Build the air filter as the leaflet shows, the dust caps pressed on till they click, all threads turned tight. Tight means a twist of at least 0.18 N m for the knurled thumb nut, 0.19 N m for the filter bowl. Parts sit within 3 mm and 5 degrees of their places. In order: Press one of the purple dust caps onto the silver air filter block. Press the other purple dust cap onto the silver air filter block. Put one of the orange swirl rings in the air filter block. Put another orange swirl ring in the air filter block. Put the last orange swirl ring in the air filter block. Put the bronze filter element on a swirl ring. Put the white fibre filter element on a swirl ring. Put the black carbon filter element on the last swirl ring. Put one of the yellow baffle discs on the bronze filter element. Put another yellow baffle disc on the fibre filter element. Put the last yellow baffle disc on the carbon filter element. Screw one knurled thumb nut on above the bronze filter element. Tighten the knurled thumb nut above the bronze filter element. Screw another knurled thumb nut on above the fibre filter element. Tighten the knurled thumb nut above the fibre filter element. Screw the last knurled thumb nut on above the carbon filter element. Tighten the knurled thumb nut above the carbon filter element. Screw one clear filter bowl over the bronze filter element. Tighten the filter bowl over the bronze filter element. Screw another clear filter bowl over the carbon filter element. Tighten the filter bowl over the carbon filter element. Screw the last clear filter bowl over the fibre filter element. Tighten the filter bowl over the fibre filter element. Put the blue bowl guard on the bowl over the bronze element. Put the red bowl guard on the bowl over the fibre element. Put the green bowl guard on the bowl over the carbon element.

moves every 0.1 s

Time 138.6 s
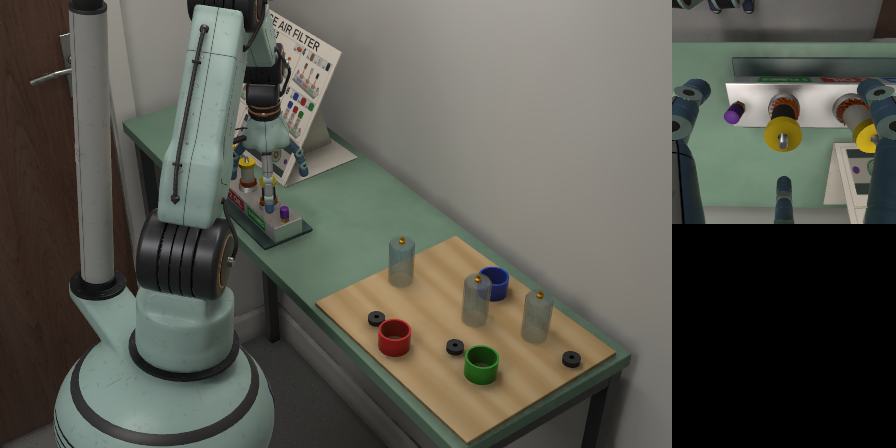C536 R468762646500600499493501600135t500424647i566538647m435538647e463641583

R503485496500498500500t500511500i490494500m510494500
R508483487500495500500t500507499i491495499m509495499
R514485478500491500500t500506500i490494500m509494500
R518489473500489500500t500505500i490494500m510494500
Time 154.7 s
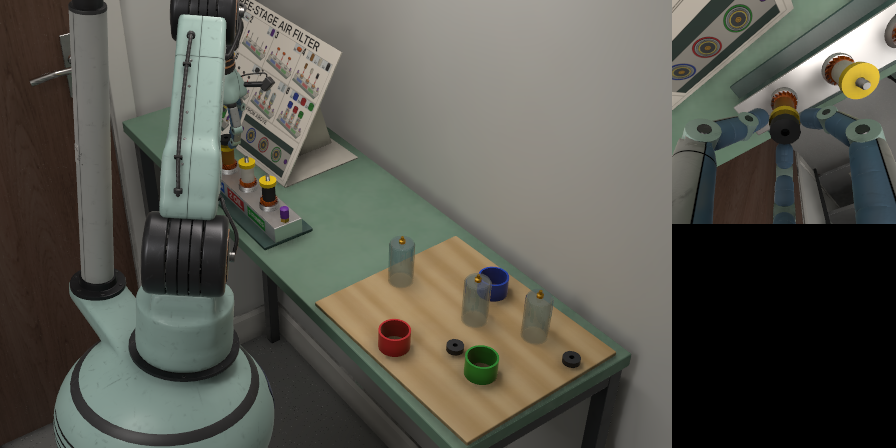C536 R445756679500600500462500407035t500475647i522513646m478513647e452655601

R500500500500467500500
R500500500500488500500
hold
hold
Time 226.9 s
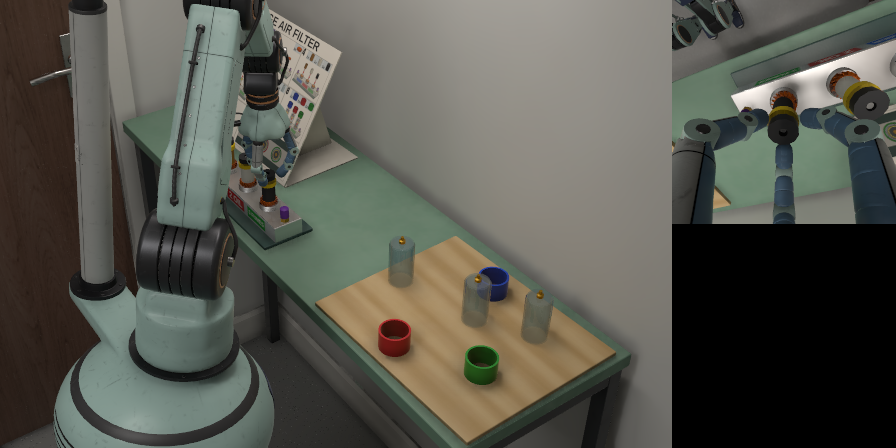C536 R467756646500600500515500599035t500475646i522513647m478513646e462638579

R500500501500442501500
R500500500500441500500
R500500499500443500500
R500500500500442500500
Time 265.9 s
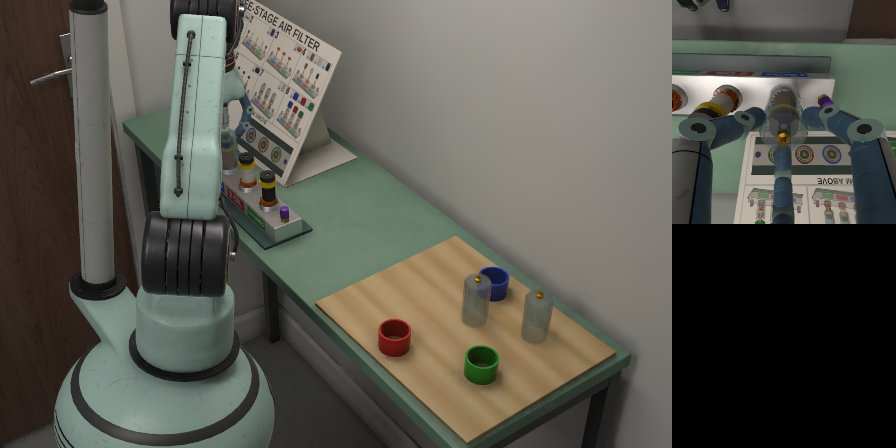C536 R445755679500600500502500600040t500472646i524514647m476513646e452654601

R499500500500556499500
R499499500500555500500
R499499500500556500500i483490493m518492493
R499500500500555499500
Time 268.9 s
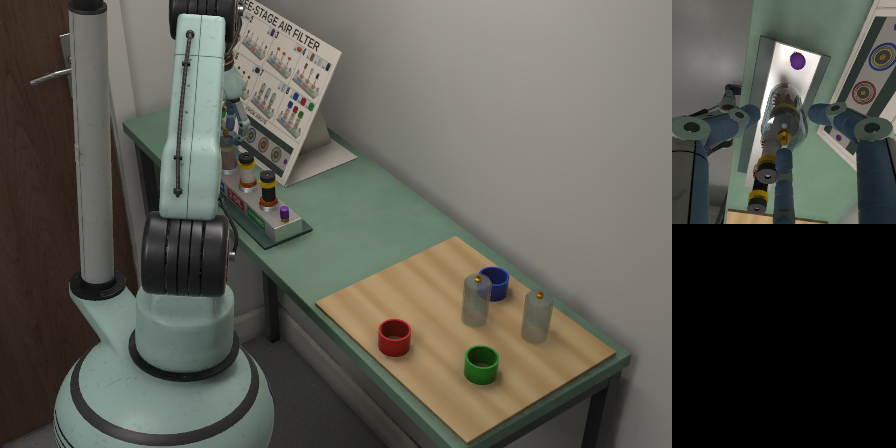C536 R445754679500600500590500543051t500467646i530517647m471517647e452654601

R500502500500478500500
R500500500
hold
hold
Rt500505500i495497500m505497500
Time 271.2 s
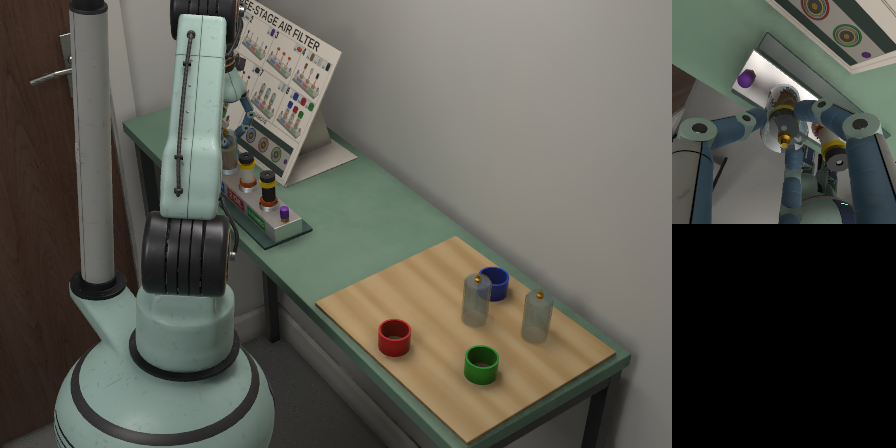C536 R445755679500600500566500425039t500473646i526504646m482523646e452654601

R499499499500502500500i471507490m511469488
Ri471508490m510468488
hold
Rt500508497i485501496m509485495
Rt500499500i500499500m501501500
Rt500498500i502501500m499502500
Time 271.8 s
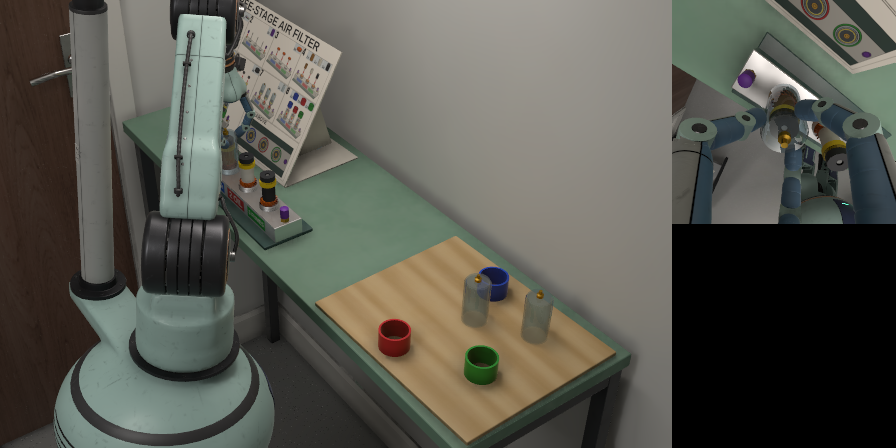C536 R445755679500600500565500424041t500472646i528504646m482523646e452654601

Rt500496500i503503500m496502500
Rt500493500i505507500m492500500
R500500500i505508500m491497500
Rt500497500i501511500m493495500
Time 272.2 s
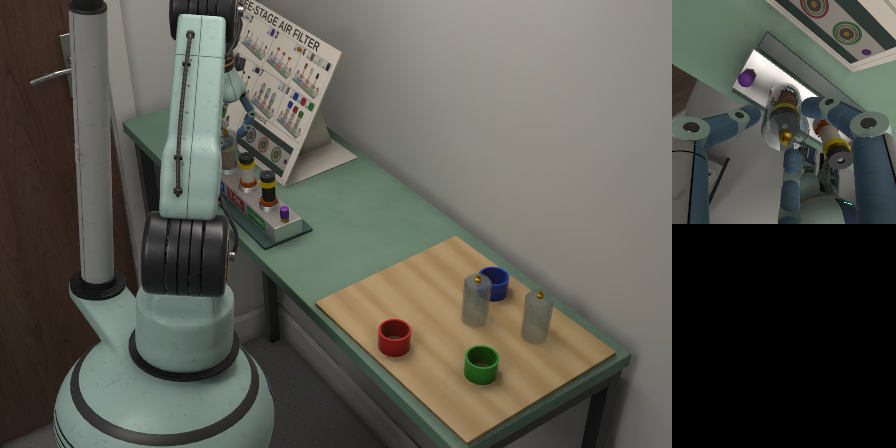C536 R445755679500600500565500424052t500466646i533509646m475523646e452654601

Ri498508500m495495500
hold
R500499500
R500495500
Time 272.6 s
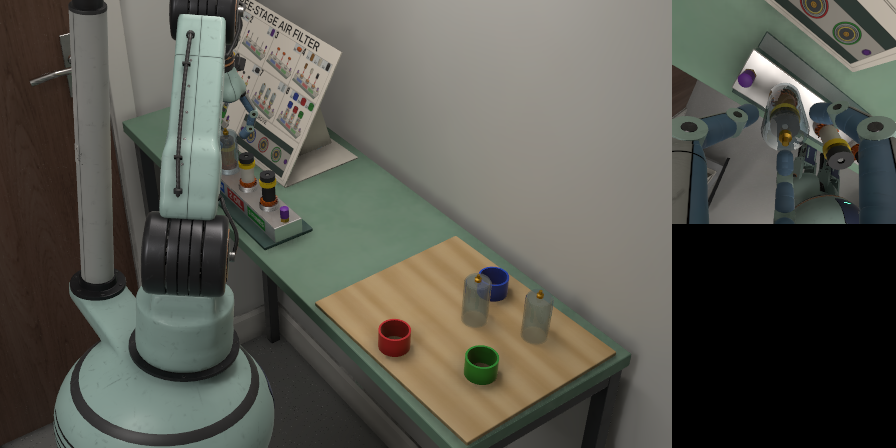C536 R445754679500600500564500424054t500465646i531517646m470518646e452654601

R500489500500499500500m500499500
R505482496500497500500
R512477489500493500500
R522477479500488500500
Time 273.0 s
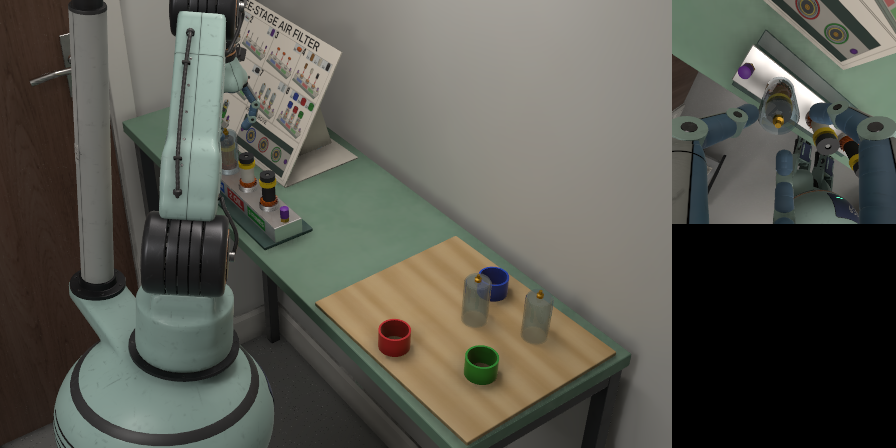C536 R447747677500600500568500427054t500465646i531517646m470518646e453650597

R532480470500484500500
R537487465499481500500
R539492463499479500500
R540496463499477500500
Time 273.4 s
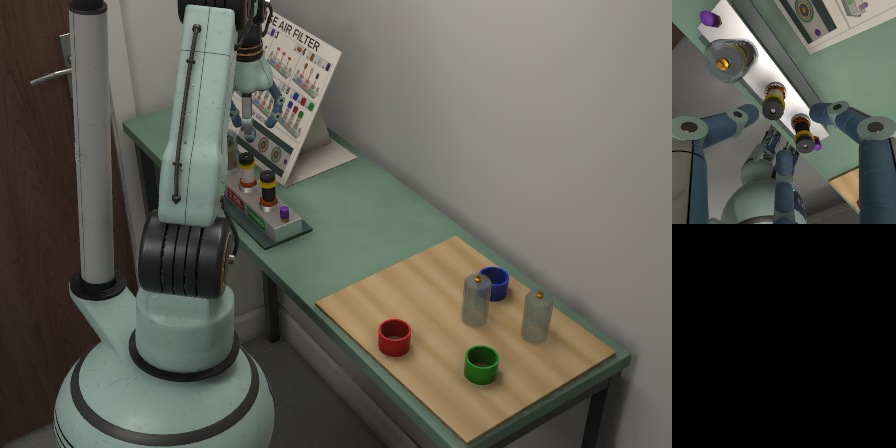C536 R462741662500600501586500449054t500465646i531517646m470518646e459641584

R540498462499475500500
R539499462499474500500
R540499462499472500500
R540499463500471500500
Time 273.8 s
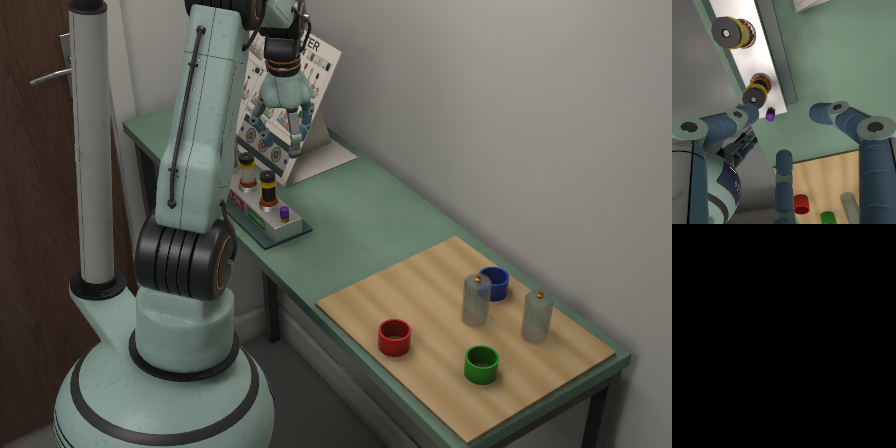C536 R480740646500600500599500486054t500465646i531517646m470518646e465634572

R540500463500471500500
R540500462499469500500
R540500462499469500500
R540500463499469500500
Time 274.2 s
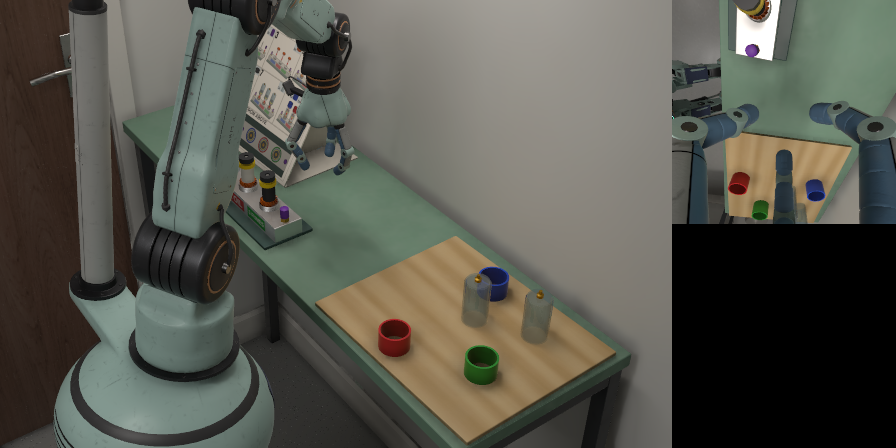C536 R497740629499600501595500531054t500465646i531517646m470518646e468631562

R540500463499469499500
R540500463500469499500
R540500463500468500500
R541500463499469500500
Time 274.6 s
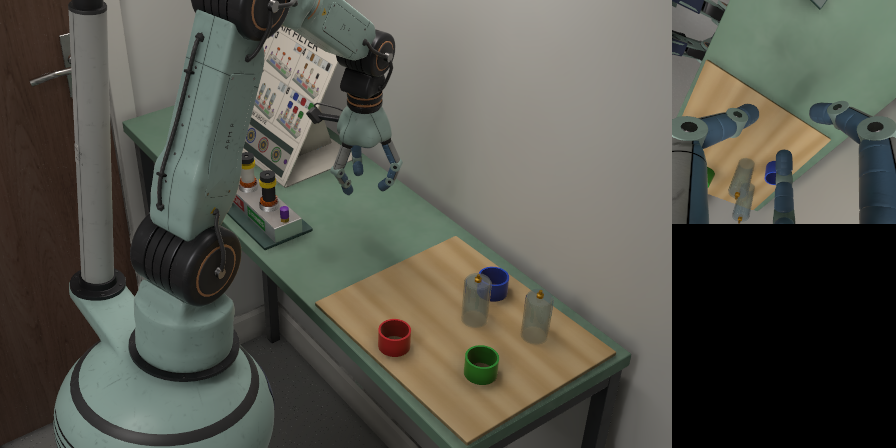C536 R515740613500600501571500571054t500465646i531517646m470518646e471630555

R541500463499470500500
R540500464500471499500
R540501463500472499500
R540503463499474499500
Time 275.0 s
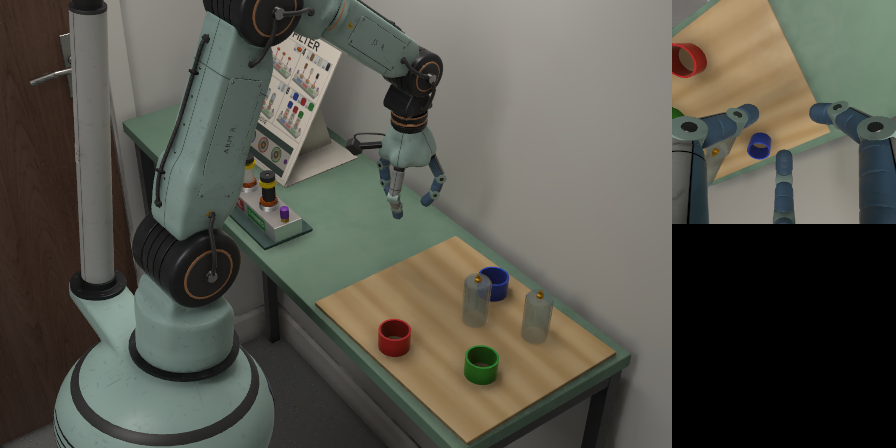C536 R532741597500600501534499594054t500465646i531517646m470518646e475630552

R541505463499474500500
R540507464499476500500
R539511464500479499500
R536517468500481499500
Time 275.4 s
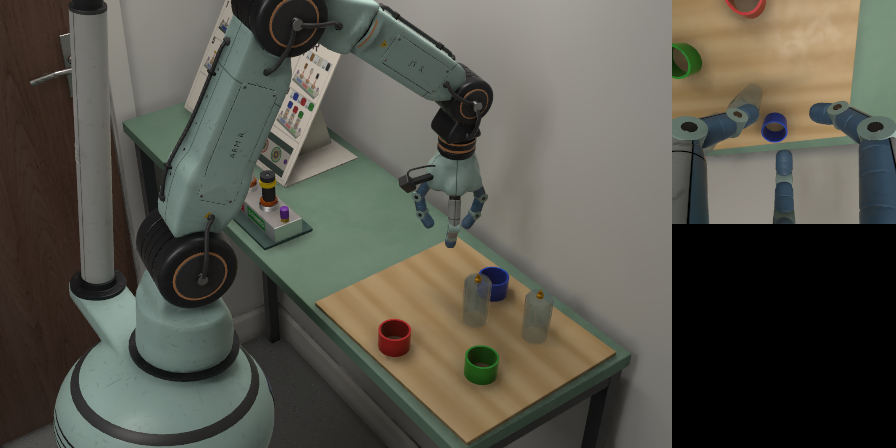C536 R550744580499600501499499600054t500465646i531517646m470518646e484633550

R531524472499484499500
R522525481499488499500
R512521491500492499500
R504513497500496499500
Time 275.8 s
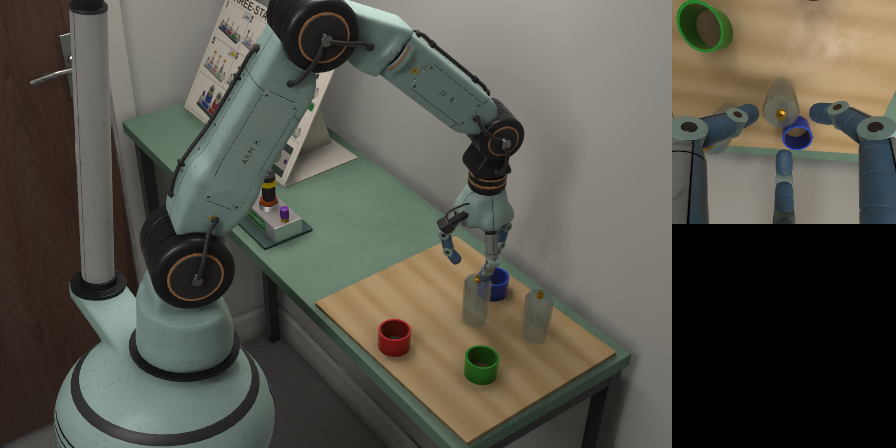C536 R559752571499600500481500598054t500465646i531517646m470518646e494638550

R501506499
hold
hold
hold
R500504501
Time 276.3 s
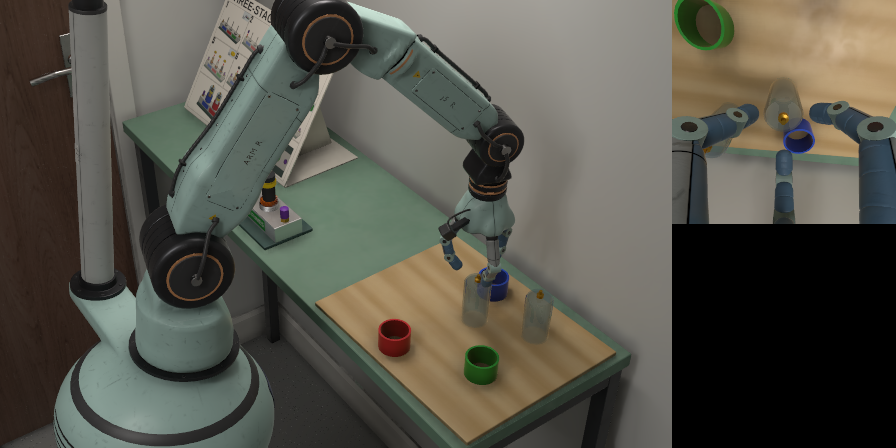C536 R560755571500600500479500598054t500465646i531517646m470518646e495639550

R501508501
R501514500
R501518500
R501516500
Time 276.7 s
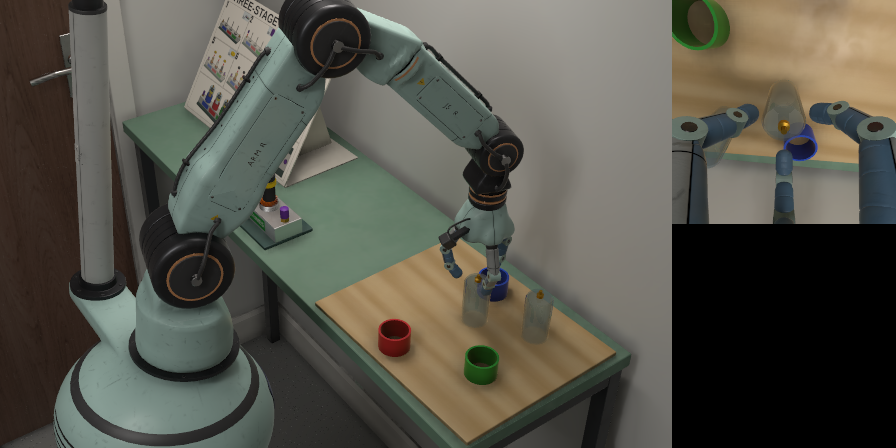C536 R560760571500600500479500598054t500465646i531517646m470518646e498641551

R500511500
hold
R499501500
hold
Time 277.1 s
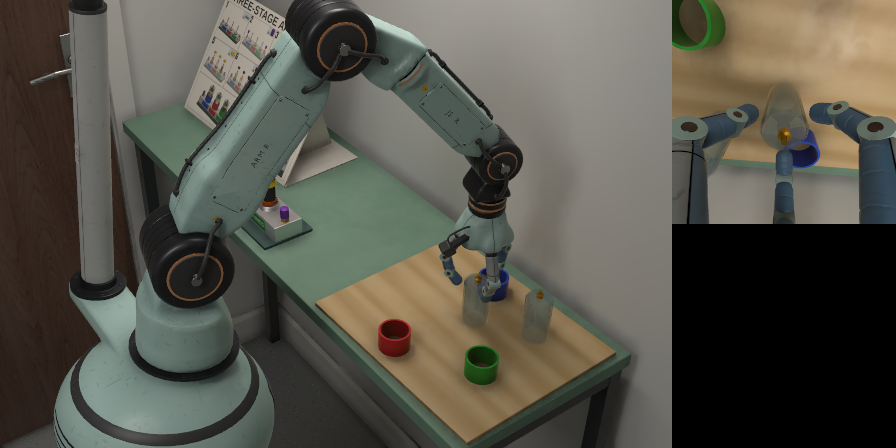C536 R561763571500600500479500598054t500465646i531517646m470518646e499642552

hold
Rt500504500i496498500m503498500
hold
Rt500504500m503498500
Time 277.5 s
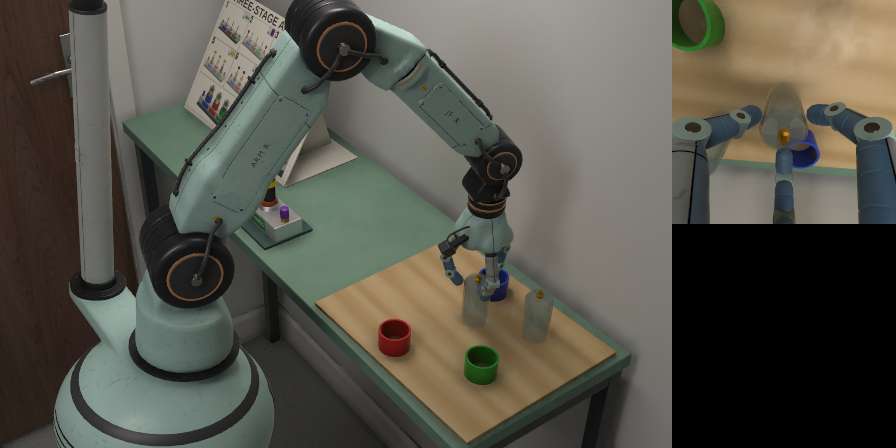C536 R560763571500600500479500598048t500469646i528516646m472516646e499642552

Rt500504500i496498500m503498500
Rt500504500m503498500
Rt500499500i496498500m503498500
Ri501501500m503498500
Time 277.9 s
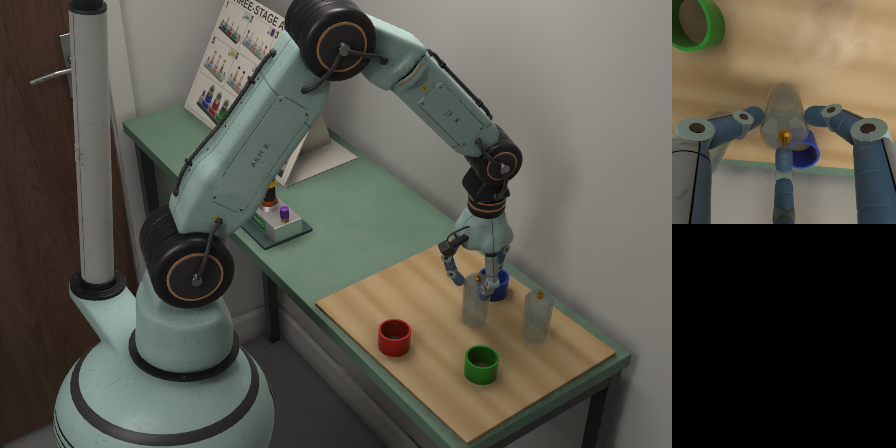C536 R560763571500600500479500598043t500470646i526515647m475514646e499642552

Rt500503499i498499499
Rt500509498i491495497m508496497
Rt500514496i484491494m514492494
R500499500t500513496i483490493m516491493
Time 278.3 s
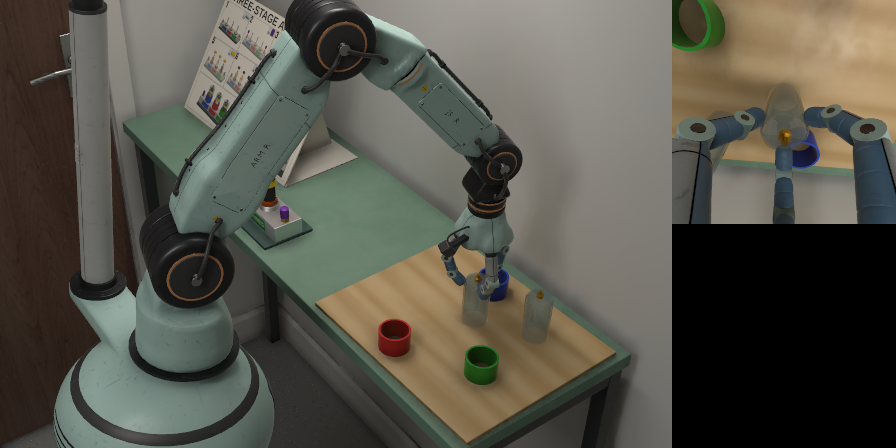C536 R560763571500600500479500598040t500472646i525515646m476514646e499642552

R500493500500499500500
R499484501500497500500
R496470503500491500500
R492459507500485500500
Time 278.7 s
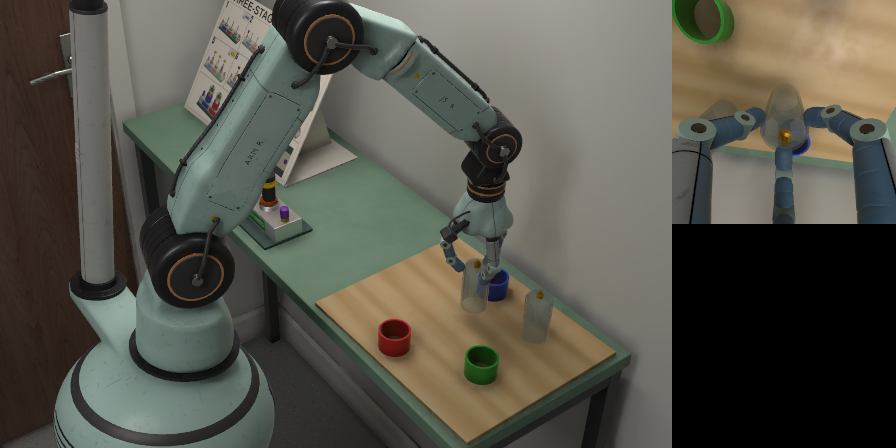C536 R559754572500600500470500595040t500472646i525515646m477513646e495639551

R483456514500479500500
R475459520499475501500
R468466525499472501500
R464473529500469501500
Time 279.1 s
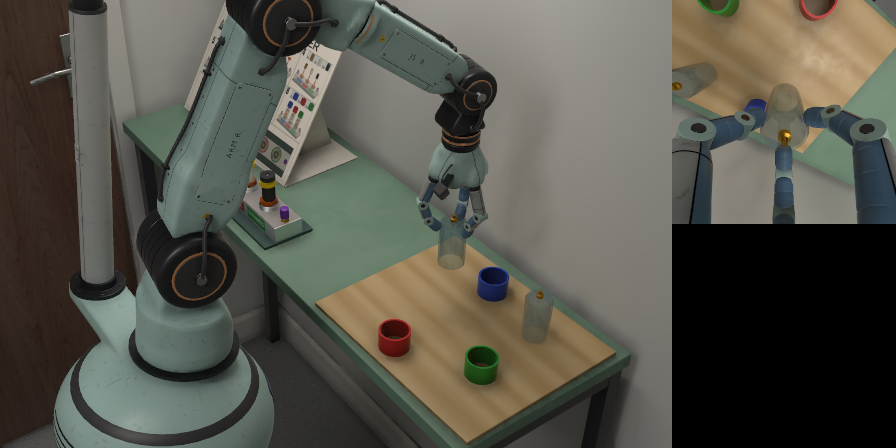C536 R547737581501600499436501577040t500472646i525515646m477513646e481632549

R460480533501466501500
R458485534501464501500
R458491534500464501500
R457494534500463501500
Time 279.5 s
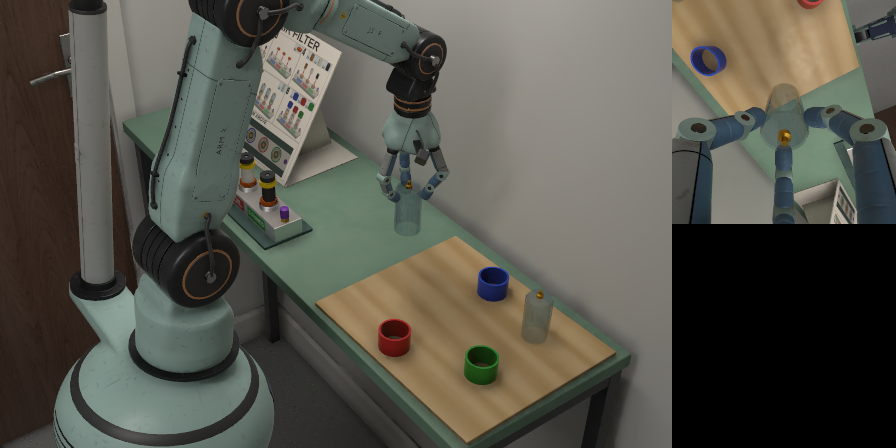C536 R529731596501600499405501533040t500472646i525515646m477513646e470628548

R457496535501461501500
R457499535501461501500
R456500535500461501500
R456500535500461501500
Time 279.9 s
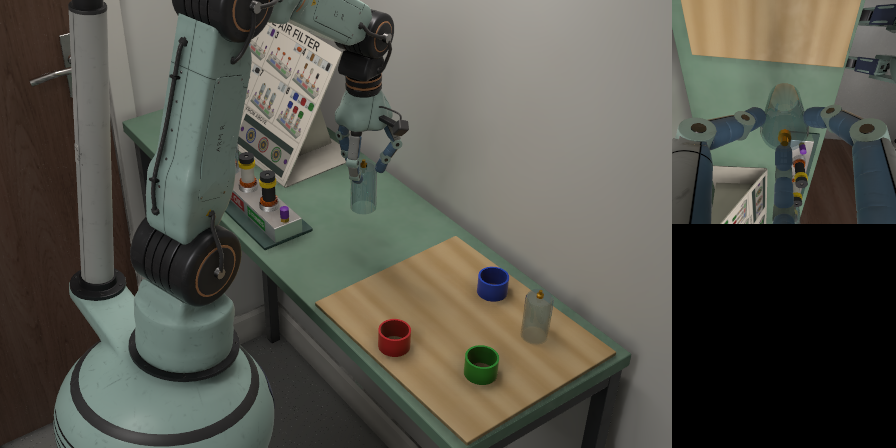C536 R510730611501600499403501475040t500472646i525515646m477513646e465627549

R456501536501462501500
R457501536501464501500
R457501536501465502500
R456501536500466502500
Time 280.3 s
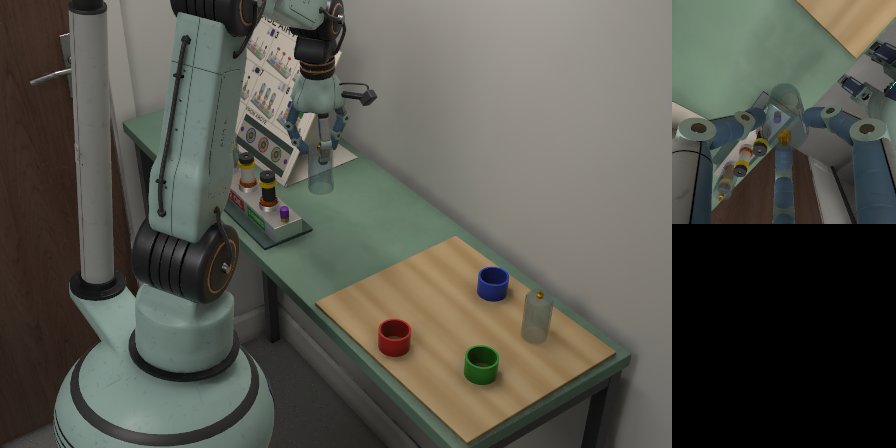C536 R491730626501600499430500429040t500472646i525515646m477513646e464628554

R456501536500469501500
R456501536501472501500t500513495m515493493
R458502534501476501500
R462503531501480501500
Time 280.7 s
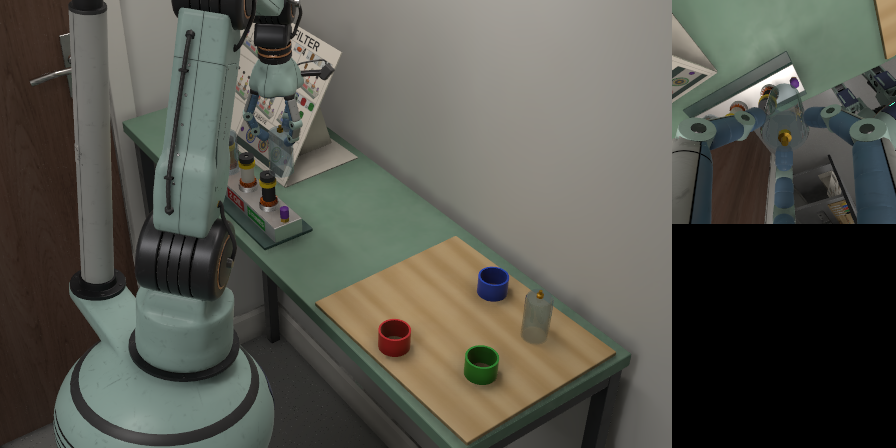C536 R473731641501600499463500407040t500472646i525515646m477514646e462630563

R474506522501487501500
R485508513500493501500
R494506505
hold
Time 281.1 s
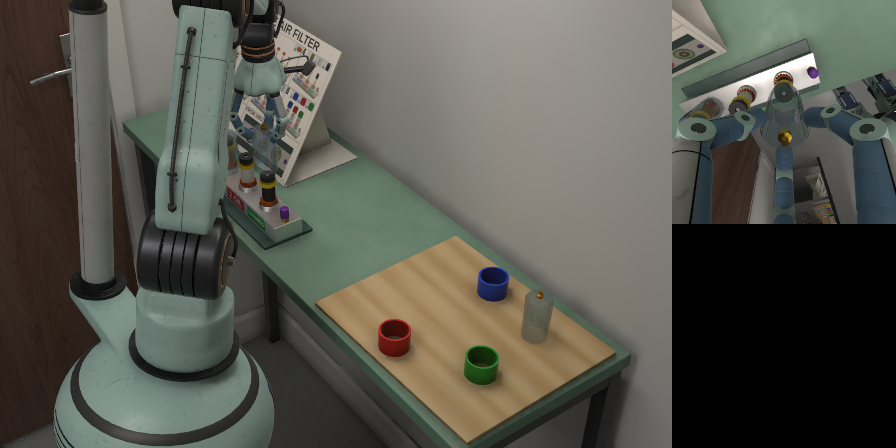C536 R467733646501600499473499404040t500472646i525515646m477514646e460632569

R500500500501500501500
R500500500
hold
R500501500
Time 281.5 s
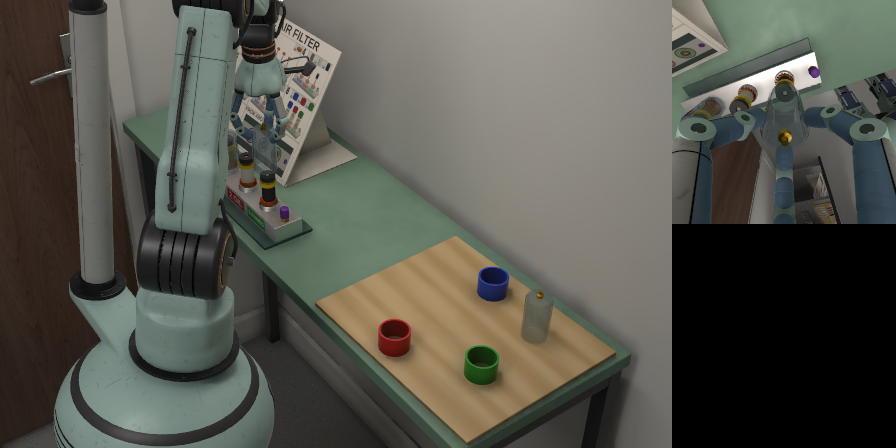C536 R467733646500600500473500404040t500472646i525515646m477514646e460632568

R501504501500500499500
R501509501
R500517500501500499500
R500524500
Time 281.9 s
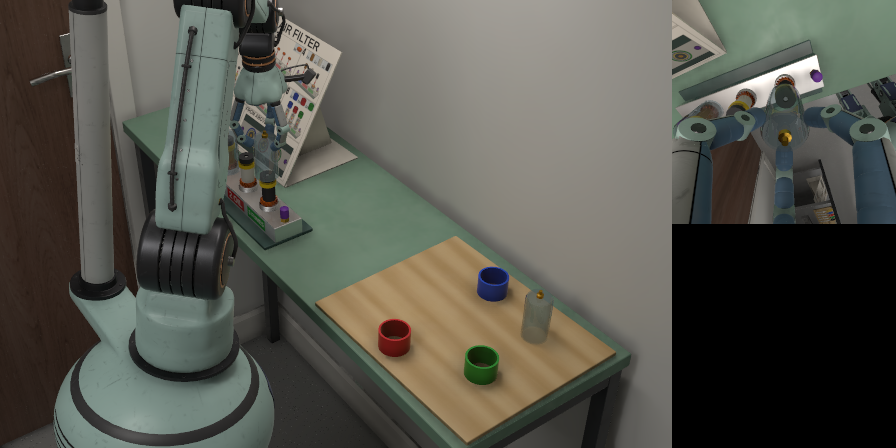C536 R467739646501600501473501404040t500472646i525515646m477514646e460633570

R500528500
R500529500
R500525500
R500519500
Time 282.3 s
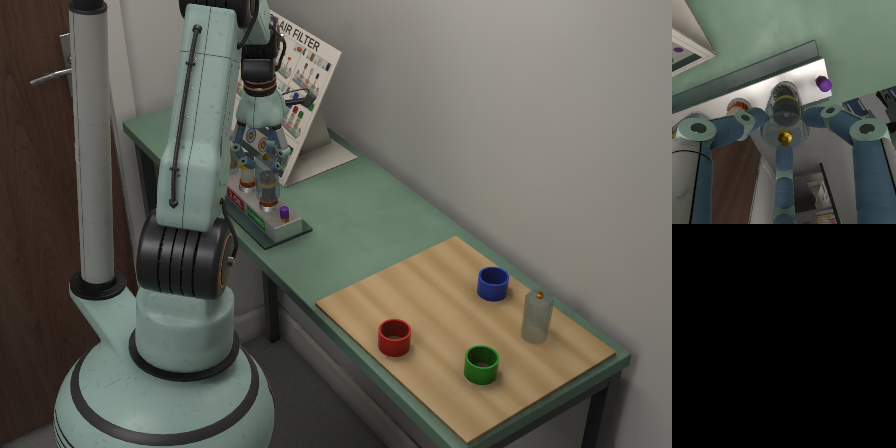C536 R467750646501600501473501404040t500472646i525515646m477514646e461636576

R501512500
R501508499
R500504500
hold
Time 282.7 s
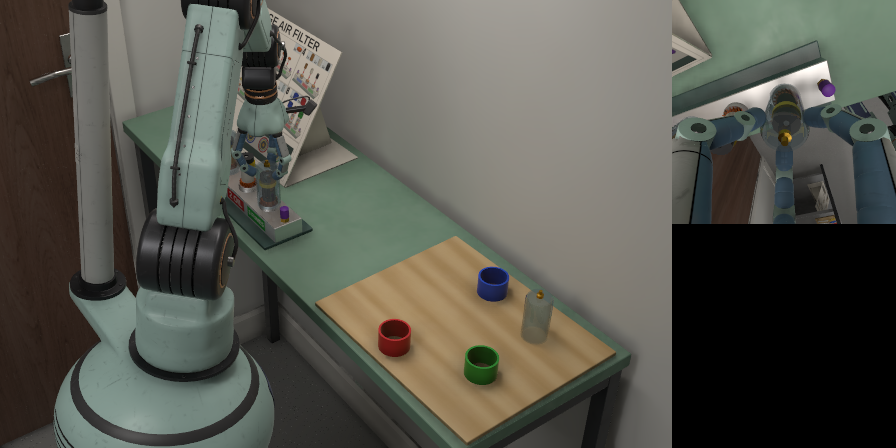C536 R467753646501600501473501404040t500472646i525515646m477514646e462637578

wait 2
R500501500
R500502500500504500500
R500502500500523500500i483491493m514492494
R500501500500544500500
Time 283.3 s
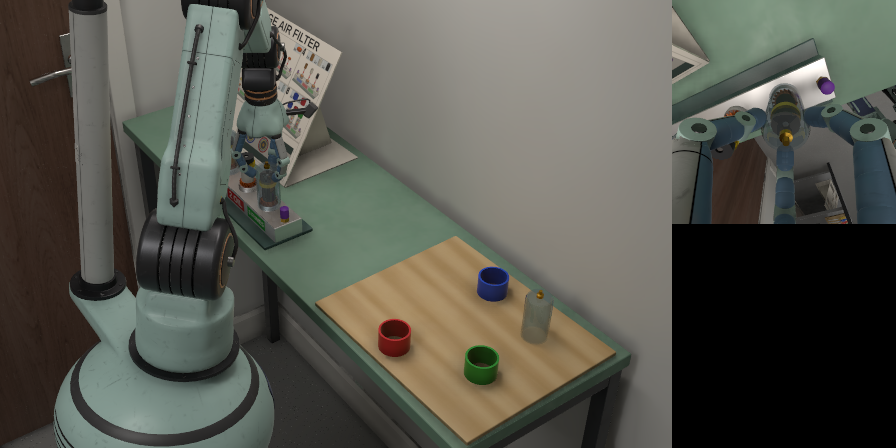C536 R467754646501600500459501409040t500473646i526515646m478515646e462637578

R499500501500554500500
R499500501500556499500
R499500501500555499500
R499500501501556499500
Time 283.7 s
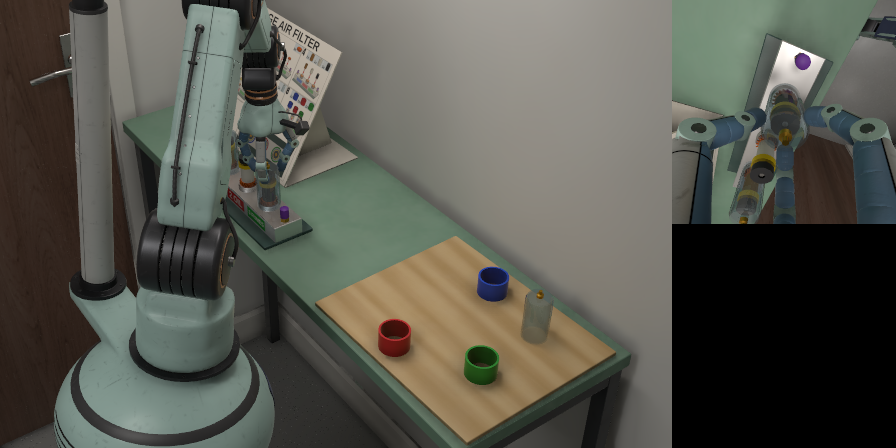C536 R467754646502600499406501467040t500472646i526515646m478514646e462637579

R499500501501556500500
R499500501500556500500
R499500501500556500500i482493493m512492495
R498500501500556499500
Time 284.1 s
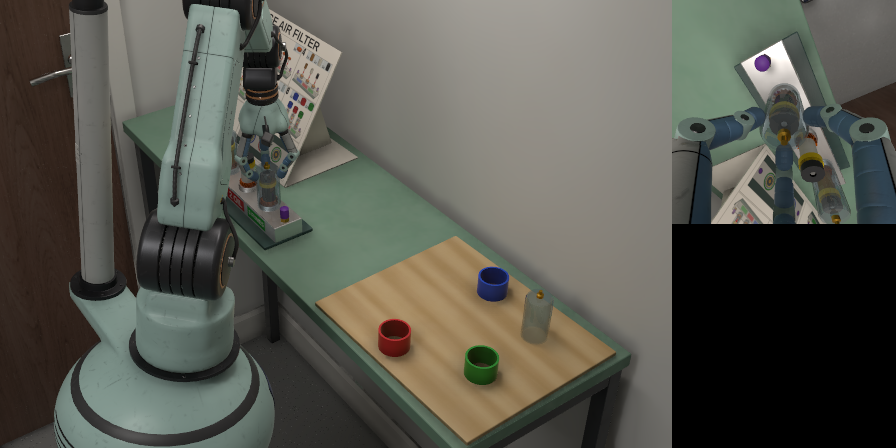C536 R468754646501600499412501547040t500471646i525514646m477513646e462638579

R498500501500556499500
R499500502500555500500
R499500502501556500500i485493494m515495495
R499500502501555499500
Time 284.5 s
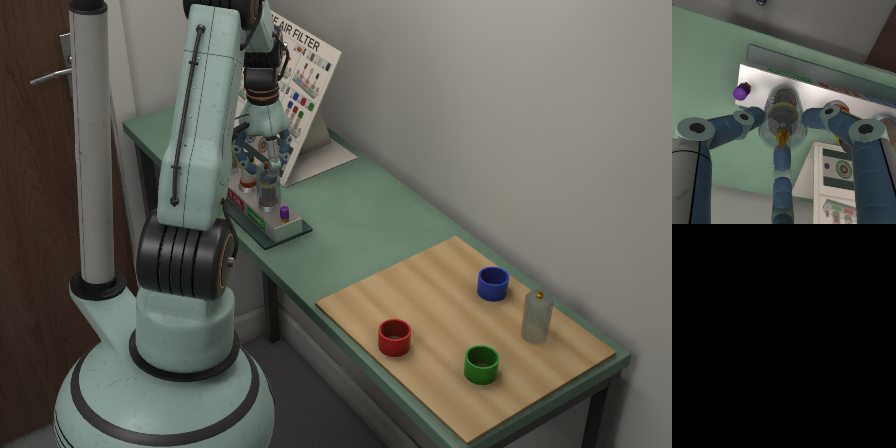C536 R468754646500600499476501597040t500471646i524514646m476512646e462638579

R499500502500556500500
R499500502500556500500
R499500502500556500500
R498500502501557499500
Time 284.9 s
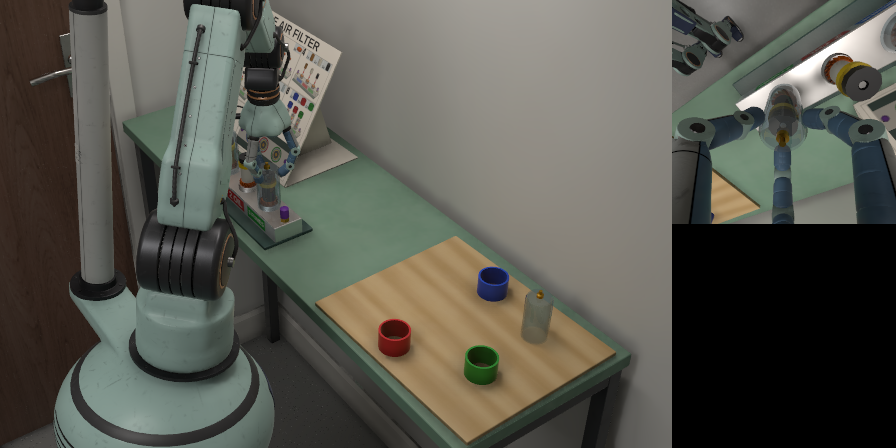C536 R468754646499600499556501583040t500471646i523515646m475512646e462638579

R498500502501556499500
R499500502501556500500i487491494m517494493
R499500502501556500500
R499500502500556500500
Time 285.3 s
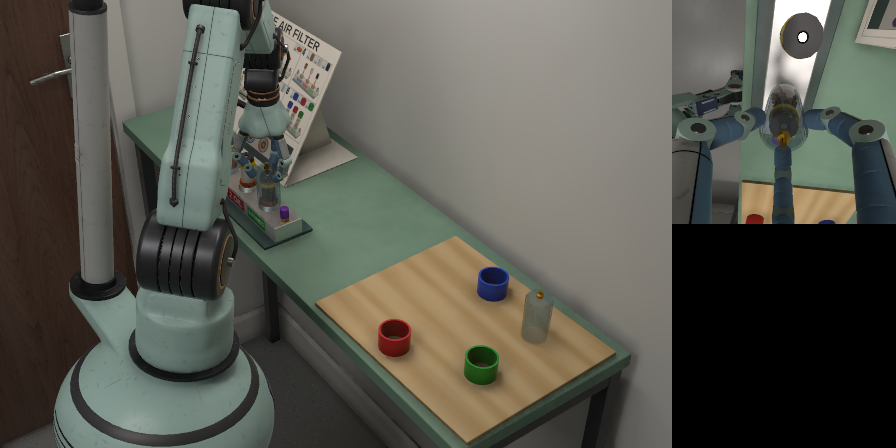C536 R468754646499600500599500514040t500472646i523516646m475513646e462637578

R499500502500555500500
R499500502501555499500
R499500502501556499500
R500500502501555500500i486489493
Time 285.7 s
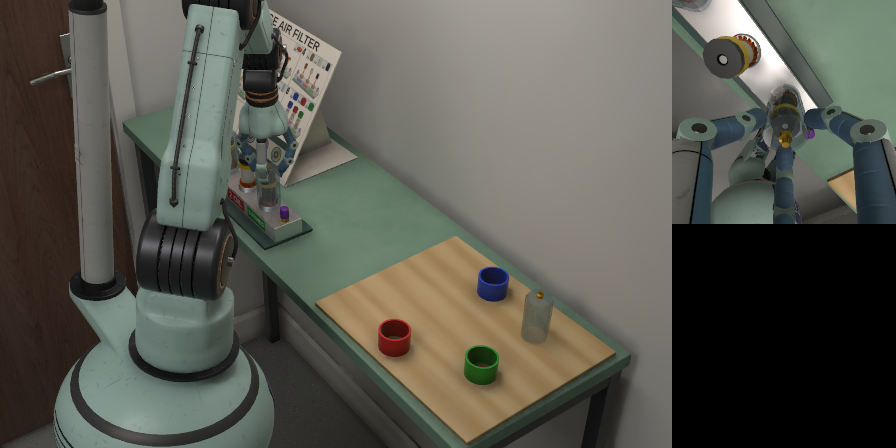C536 R467754646500600501577500436040t500473646i524516646m476515646e462637578

R500500502500555500500
R500500502500553499500
R500500501500532499500
R500500501501511500500
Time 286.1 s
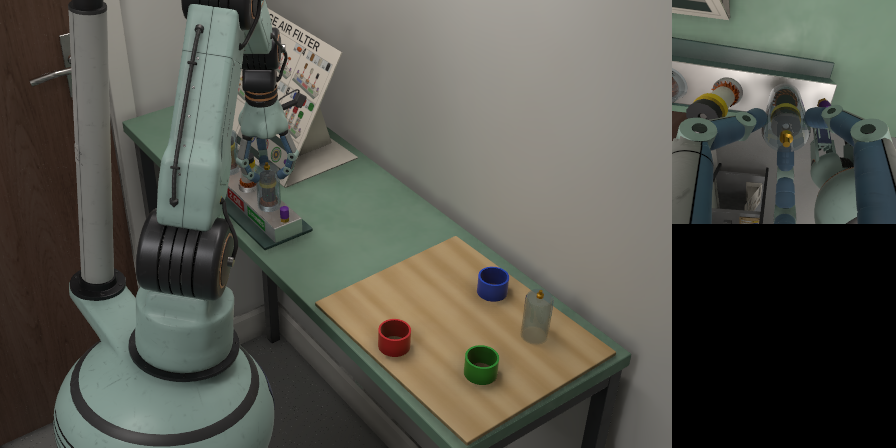C536 R467754646501600501522500402040t500474646i525516646m477515646e462637578

hold
hold
R500500501500499500500t500509497i487492496m511493496
R500500501499497500500t500503499i496497499m504497499
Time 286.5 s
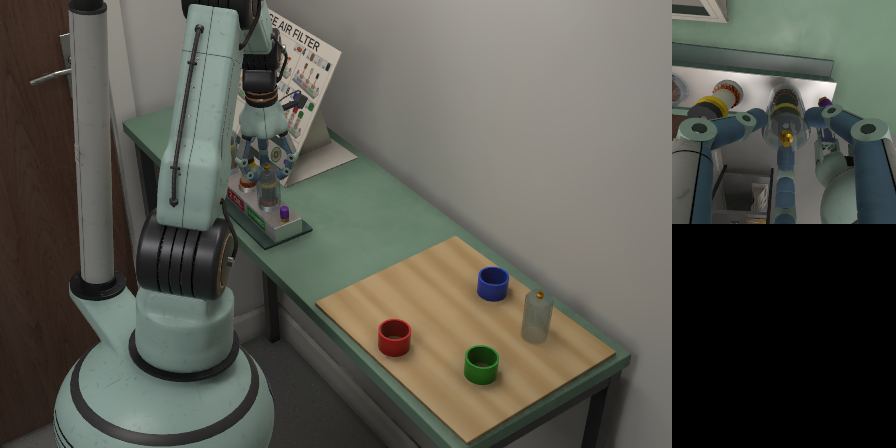C536 R467754646500600501518501402040t500473646i525516646m477515646e462637578

R500499501499490500500t500499500i501500500m499501500
R500498501500479500500t500497500i503501500m498502500
R501497500500463500500t500497500m498502500
R501497499499449501500t500497500
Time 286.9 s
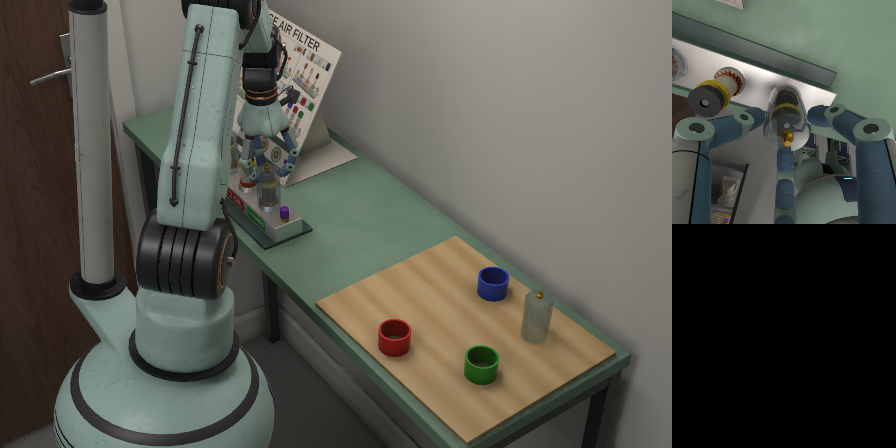C536 R467754646501600500547500412046t500471646i528517646m474517647e462637578

R500498500499442501500i499500500
R500499500500441501500t500498500i499500500m499500500
R500500500500442500500
R500500500500443500500
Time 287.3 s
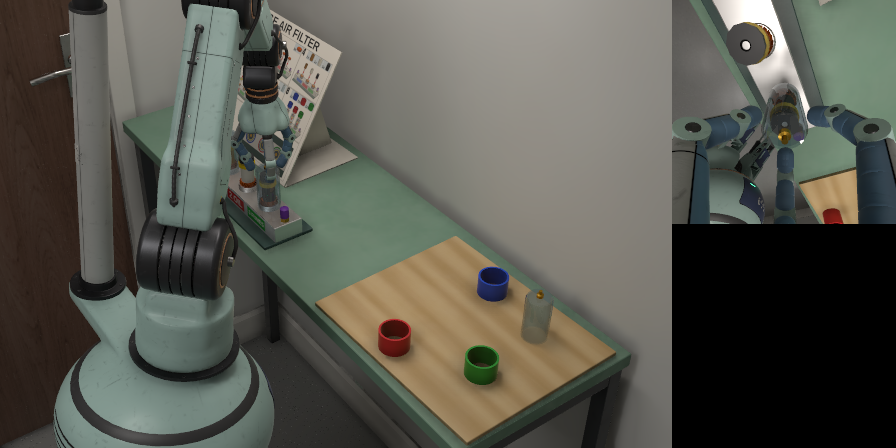C536 R467753646500600500595500469048t500469646i527517646m473517647e462637578

R500500500500442501500i501500500m499500500
R500500500500442501500
R500500500500442501500
R500500500500442500500t500499500m499500500
